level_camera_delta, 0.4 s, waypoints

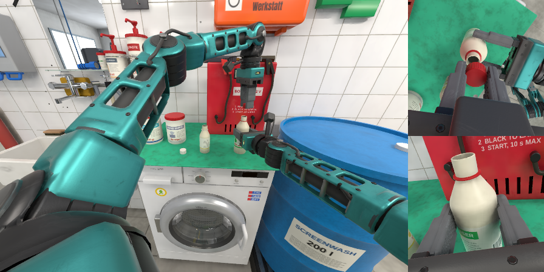R 159 232 512, -20 11 97, 98 0 20, 51. L 161 118 513, 7 100 2, 26 0 -96, 26. Camera 338, 0 44 90, 100 0 0

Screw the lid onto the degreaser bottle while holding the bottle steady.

R500499500500500500490 L497530503498500507474
